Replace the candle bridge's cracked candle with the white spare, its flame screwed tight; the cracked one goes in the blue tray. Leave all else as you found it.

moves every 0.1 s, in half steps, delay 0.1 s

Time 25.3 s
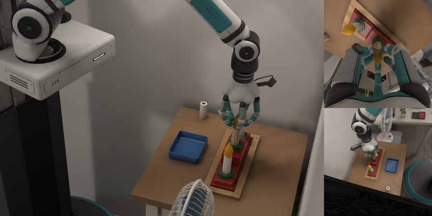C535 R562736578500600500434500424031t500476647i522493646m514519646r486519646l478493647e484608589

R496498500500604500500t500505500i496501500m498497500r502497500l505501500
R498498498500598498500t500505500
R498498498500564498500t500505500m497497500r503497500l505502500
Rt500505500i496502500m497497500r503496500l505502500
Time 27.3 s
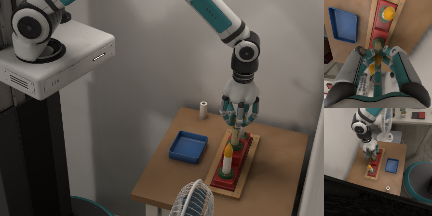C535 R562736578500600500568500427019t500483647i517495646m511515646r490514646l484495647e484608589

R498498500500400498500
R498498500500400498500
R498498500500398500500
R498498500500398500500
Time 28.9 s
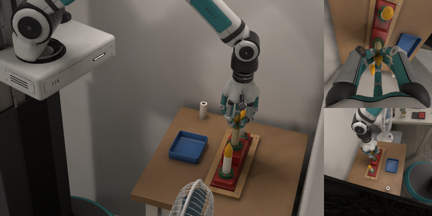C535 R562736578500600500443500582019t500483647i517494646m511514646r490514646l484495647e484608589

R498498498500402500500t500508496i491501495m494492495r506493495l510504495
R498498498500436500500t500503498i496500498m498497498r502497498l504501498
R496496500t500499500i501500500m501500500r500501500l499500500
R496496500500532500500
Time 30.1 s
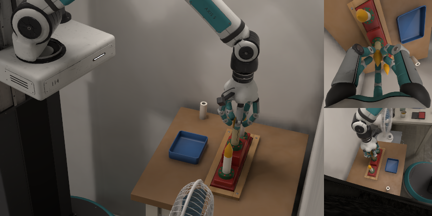C535 R562735578500600500520500598030t500477647i522493646m514518646r487519646l478493647e484608589

R498498500500602500500m500501500
R498498500500604500500r499500500
R498496500500604500500
R496496500500604500500
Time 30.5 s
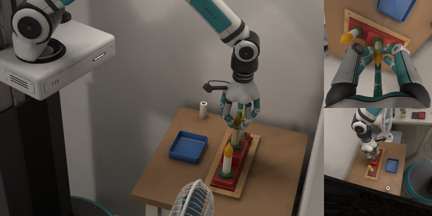C535 R562735578500600500584500555030t500477646i522493646m514519646r486518646l477493647e484608589

R496498500500604500500
R498498498500602500500
R498498498500602500500
R498498500500604500500
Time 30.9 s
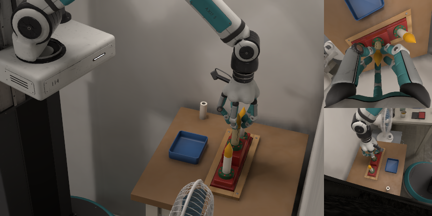C535 R562735577500600500598500479031t500477646i522493646m514519647r486519646l477493647e484608589

R496498500500604500500
R496498500500604500500
R498498498500604498500
R498498498500602498500
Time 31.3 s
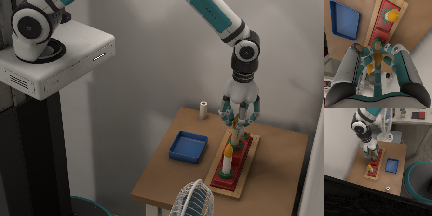C535 R562735578500600500553500415031t500477646i522493646m514519647r486519646l477493647e484608589

R496498500500602500500
R496496500500604500500
R498496500500604500500
R498498500500602500500
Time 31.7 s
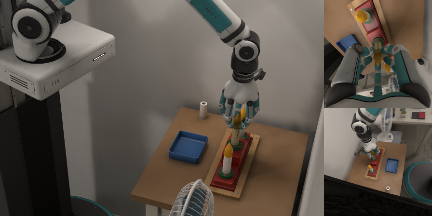C535 R562735578500600500477500403031t500477646i522493646m514519647r486519646l477493647e484608589

R498498500500602500500
R498498500500604498500l501500500
R496498498500604498500t500503500i497501500m498497500r502498500l504501500
R496498498500604500500t500504500i496501500m497496500r503497500l505502500
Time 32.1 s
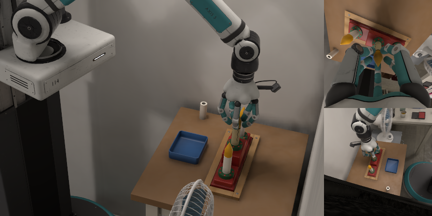C535 R562735578500600500414500448031t500477646i522493646m514519647r486519646l478493647e484608589

R498498500500580500500t500504500r503497500l505502500
R498498500500536500500t500504500i496501500m497496500r503496500l505502500
R496498500500508500500t500504500i496502500m497496500r503496500l505501499
Rt500501500i496502500m500499500r501498500l501500499
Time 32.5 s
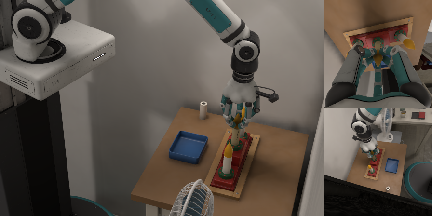C535 R562735578500600500400500492022t500481647i518494647m511516647r489516647l482494647e484608589

Rt500502498i497501498m497496497r502497497l506502497
R498498500500478500500t500506497i492503495m494492495r505493495l510503495
R498500500500438500500t500506497
R498498500500410500500
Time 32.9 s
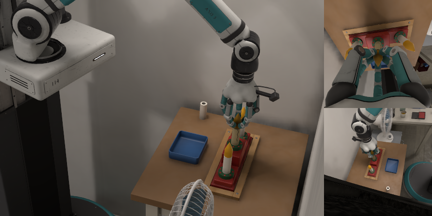C535 R562736578500600500402500479020t500482646i517494646m510515647r489514646l483494647e484608589

R496498498500402500500i492502496m495492495l510504495
R496498498500400500500t500506497i491502495m494491494r506492495l511504494
R498498500500400500500t500507496i490502494r507491494l512505493
R498498500500402500500t500508496i489503494m493490494
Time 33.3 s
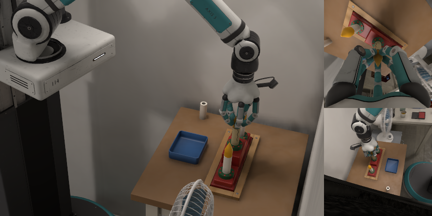C535 R562736578500600500443500418019t500482646i517494646m510514646r489514646l483494647e484608589

R498498500500402500500
R498498500502402500500
R498498498502402500500
R498498498500400500500
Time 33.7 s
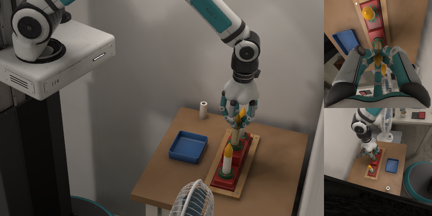C535 R562736578500600500514500401019t500482646i517494646m510514646r490514646l483495647e484608589

R496498500500400498500
R496498500500402500500
R498498500500402500500
R498498500500402500500
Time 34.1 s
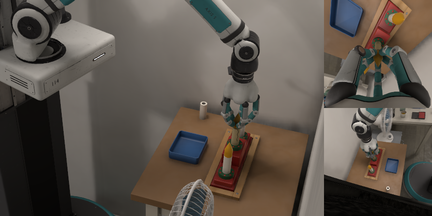C535 R562736578500600500584500446019t500482646i517494646m510514646r490514646l483495647e484608589

R496496500500402500500
R498498500500400500500
R498498500500400500500
R496498498500402500500
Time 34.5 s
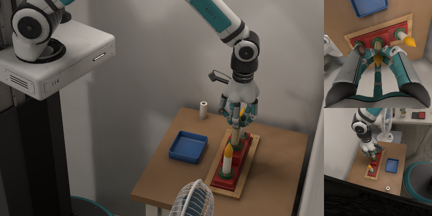C535 R562736578500600500600500510019t500482646i517494646m510514646r490514646l483495647e484608589

R496498498500402500500
R498496500500402500500
R498496500500402500500
R498496500500424500500
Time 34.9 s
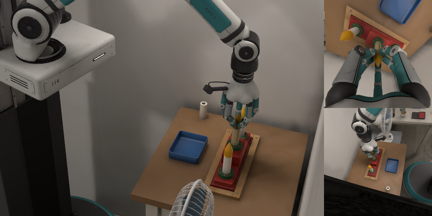C535 R562735578500600500566500575019t500482646i517494646m510514646r490514646l483495647e484608589

R496494498500464500500
R496490500
R498488500
R498490500
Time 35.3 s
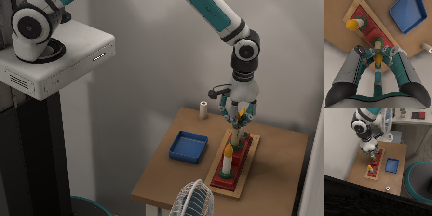C535 R562734578500600500545500589019t500482646i517494646m510514646r490514646l483495647e483607589

hold
hold
hold
R496478498
R492462497
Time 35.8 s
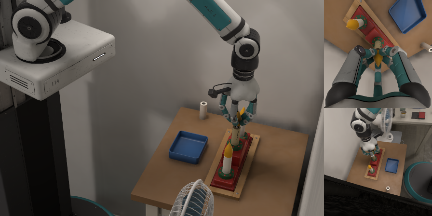C535 R562734578500600500545500589019t500482646i517494646m510514646r490514646l483495647e483607589

R477470490
R462496483
R448524476
R435544471i489502494m492491493l512504494
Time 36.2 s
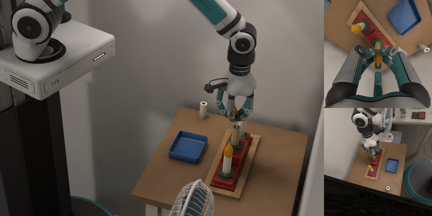C535 R558729576500600500545500589019t500482646i517494646m510514646r490514646l483495647e479603588

R427554468
R425558466
R423558464500498500500
R423558464
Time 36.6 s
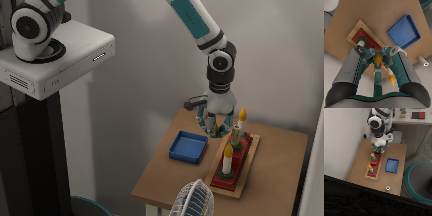C535 R543741569500600500545500589019t500482646i517494646m510514646r490514646l483495647e477602584

R425560466
R429564468
R444570474
R461574483
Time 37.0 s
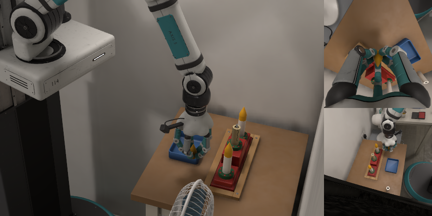C535 R527755561500600501544499590019t500482646i517494646m510514646r490514646l483495647e478604577

R477562492498500500500
R490546497
R496532500
R498524500t500506497i492502496m494493496r505494496l509503495
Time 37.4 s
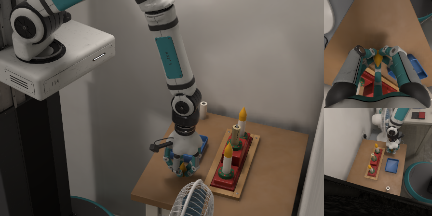C535 R522769559500600500544500590019t500482646i517494646m510514646r490514646l483495647e483613573

R498514500t500502499i497501499m498498499r502498499l503501499
Rt500499500i501500500m500501500r500501500l499500500
hold
Rt500499500m500501500r499501500l499500500
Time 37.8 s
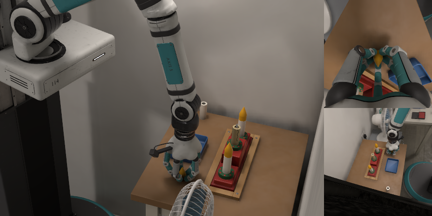C535 R522773559500600500544500590022t500481646i518494646m511515646r489515646l482495647e485616572

Rt500499500i501499500m501501500l499500500
Rt500497500i503499500m502502500r498502500l497499500
Rt500493500i508497500m504505500r496505500l492497500
Ri507498500m504505500r496505500
Ri504499500
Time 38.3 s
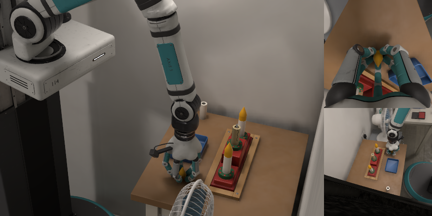C535 R522773559500600500544500590028t500478646i521493646m513518646r487517646l479494647e485616572

Rl498499499
Rm501501500
Rr499501500
R498498498
Ri501500500
hold
R498498500
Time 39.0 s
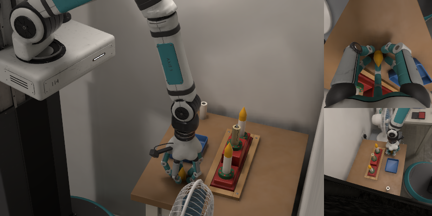C535 R522773558500600500544500590038t500473646i526491646m516522646r484522646l474492646e485616572

R498494500
R498478500
R498458500
R496444500
R498436500
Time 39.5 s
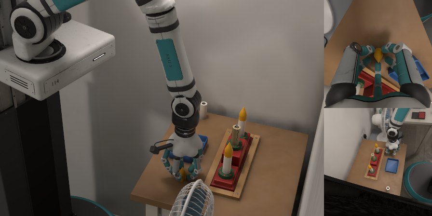C535 R522768559500600500544500590038t500473646i526491646m516522646r484522646l474492646e483612573

R508426503
R521420510
R542426521
R559436529
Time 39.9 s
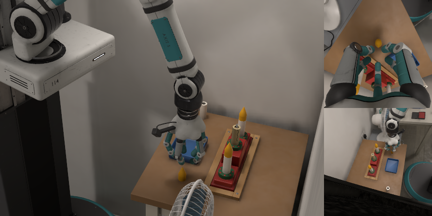C535 R524752560500600500544500590038t500473646i526491646m516522646r484522646l474492646e475602577

R569444533
R573450534
R575452536
R573452536
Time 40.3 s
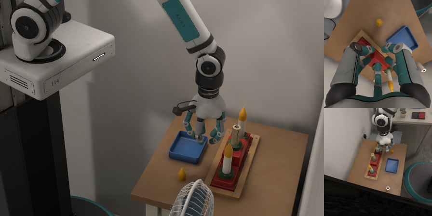C535 R539740567500600499545501590038t500473646i526491646m516522646r484522646l474492646e475600584

R571452534
R567456531
R554472526
R540492521
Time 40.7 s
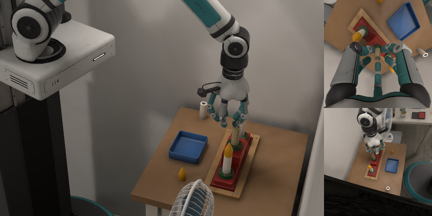C535 R557729575500600499544501590038t500473646i526491646m516522646r484522646l474492646e479603589

R523510510
R508520503
R500514500
hold
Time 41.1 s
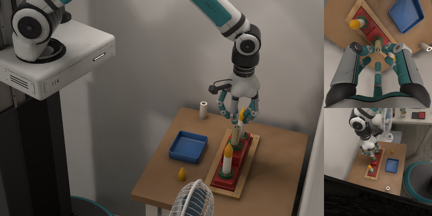C535 R562731577500600500545500590038t500473646i526491646m516522646r484522646l474492646e482606589

R496498500
hold
R498502500
R498522500
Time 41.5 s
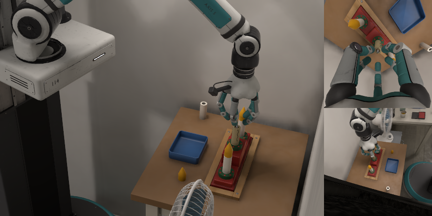C535 R562732578500600500545500590038t500473646i526491646m516522646r484522646l474492646e482606589

R496542500
R498554500
R498556500t500501500m499499500r501499500
R496546500t500505500i496501500m497496500r503497500l504501500
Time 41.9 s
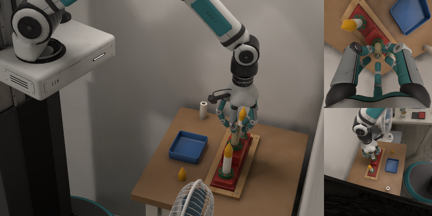C535 R562742578500600500544500590038t500473646i526491646m516522646r484522646l474492646e487613588

R496532498t500508500i493502500m495494500r505494500l507502500
R498514498t500510500i490503500m494492500r506492500l510503500
Rt500505500i490503500m497496500r504494500l509503500
Rt500505500i496502500m497496500r503496500l504502500
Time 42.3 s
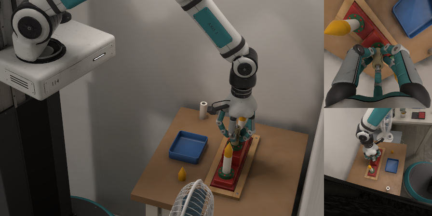C535 R562748578500600500544500590024t500481646i521493646m512517647r488517647l480493646e489615588

Rt500501500i498501500m499499500r501499500l502501500
Rt500504498i496502497m496495497r503495497l504501497
Rt500507496i491503495m494491494r506491494l509503495
R498496500t500509495i489504493m492489492r508488492l511504493
R498480500r508489493
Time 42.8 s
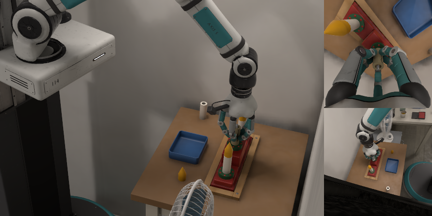C535 R562748578500600500544500590019t500483647i516494646m510514647r489515647l484495646e489615588

R496460500l510503494
R496448500m493491494
R498444500
R498444500
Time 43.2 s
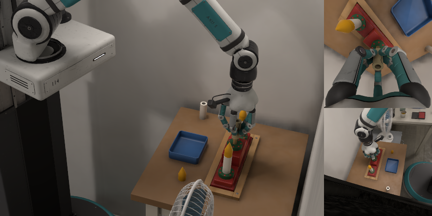C535 R562741578500600500545500590018t500483646i516494646m510514646r490514646l484495646e486611589

R496444500
R494446500
R488452503
R475474510
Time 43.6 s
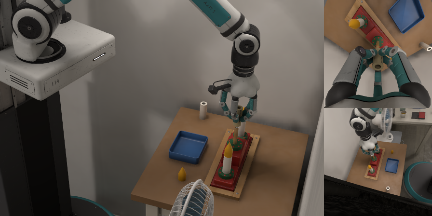C535 R562728578500600500544500590018t500483646i516494646m510514646r490514646l484495646e480603590

R457500518
R442526523
R428544528
R422550532
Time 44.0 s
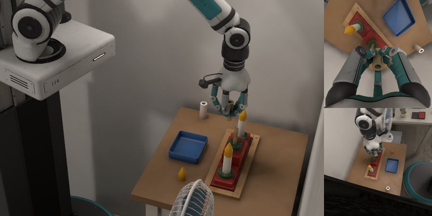C535 R554729581500600500544500590018t500483646i516494646m510514646r490514646l484495646e476600591

R422550532
R422552532
R426556530
R442564523
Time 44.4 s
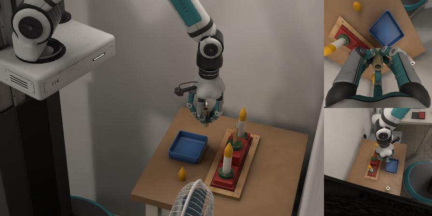C535 R537741589500600500545500590018t500483646i516494646m510514646r490514646l484495646e474598594

R461566515
R479552508
R490534503
R496516500
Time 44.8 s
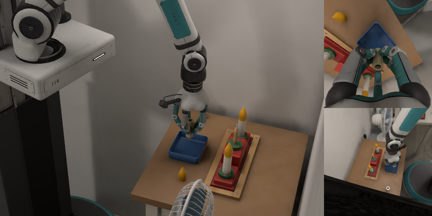C535 R528755592500600500545500590018t500483646i516494646m510514646r490514646l484495646e479602595

Rt500509495i491505495l510502495
hold
hold
R496516498
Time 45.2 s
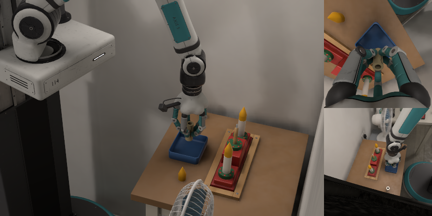C535 R528757593500600500544500590018t500484646i516494646m510514646r489514646l484495646e481604595

R496532498
R498538500
R498536500
R498528500
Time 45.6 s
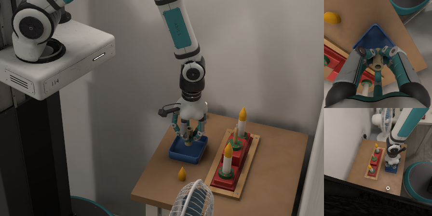C535 R528763593500600500544500590018t500484646i516495646m510514646r489514646l484495646e484608595

R498520500t500507497i493503497m495493496r506492495l507502497
R498510500t500502499i498501499m498497499r502497499l503501499
R498502500t500499500i501500500m500501500r500501500l499500500
hold
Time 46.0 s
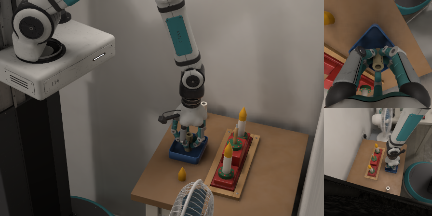C535 R528768593500600500545500590019t500483647i516494646m510514646r489515647l484494646e487612595

Rm500501499r499501499
Rt500499500i501500500m501501500l499499500
Rt500497500i503499500m502502500r498502500l497499500
Rt500492500i508498500m505505500r496506500l492497500
Rt500492500m505506500
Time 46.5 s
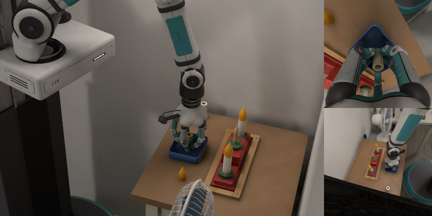C535 R528768593500600500544500590027t500479647i520493646m512517646r487518646l480493646e487612595

Rr497504500
hold
hold
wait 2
R498476498502500500500
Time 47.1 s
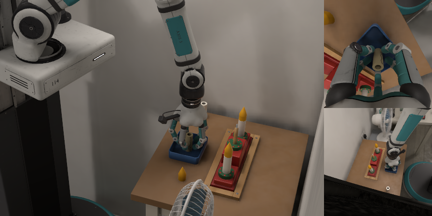C535 R528768593500600500544500590038t500473647i525492646m516522646r484522646l474491646e487612595

R498452498
R496436500
R498434504
R506440520502498498500
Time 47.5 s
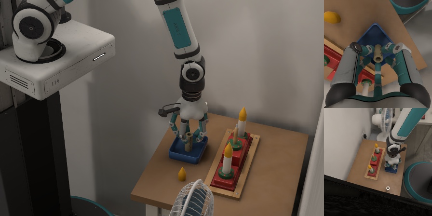C535 R528758593500600501545499590038t500473647i525492646m516522646r484522646l474491646e480603595

R511452539506496496500
R517470565511494493500
R525486586515494491500
R530492596515494491500
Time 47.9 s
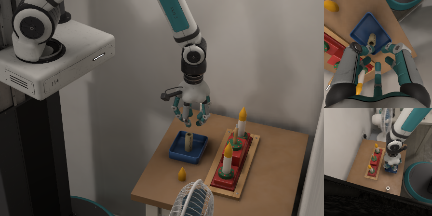C535 R531749601503600505542494591038t500473647i525492646m516522646r484522646l474491646e476599598

R528492596517492493500
R528494596520492494500
R528496594520492494500
R525504580518492495500
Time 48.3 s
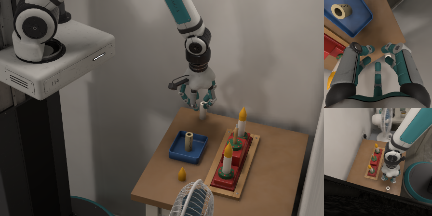C535 R538748623508598517536481591038t500473647i525492646m516522646r484522646l474491646e477601606

R519514563514494495500
R511522537510498497500
R503526516
R500516504
